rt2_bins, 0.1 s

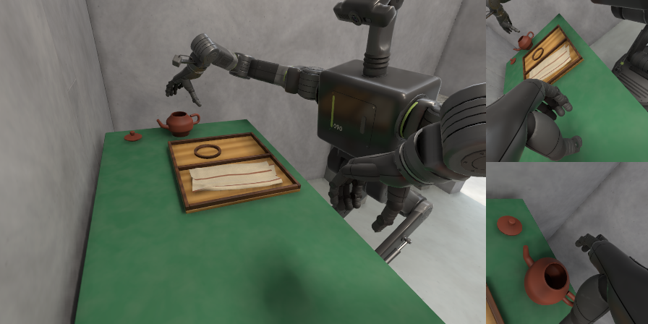R 469 -461 138, 0 0 -100, 36 -93 0, 96, tips 14 -36 107, 21 129 108, 4 130 109, -12 128 107, -30 122 88. L 426 295 174, 0 0 -100, 18 98 0, 40, tips 15 -19 125, 21 -74 125, 4 -74 125, -13 -74 122, -28 -77 109. Base. Camera 788 481 466, -46 -73 -51, -86 51 4

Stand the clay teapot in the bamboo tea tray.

0 128 127 128 128 128 127 0 128 130 130 128 125 130 128 125 131 128 125 131 129 126 131 128 128 128 128 128 128 149 128 128 128 128 128 128 128 128 128 128 128 128 128 128 128 128 128 128
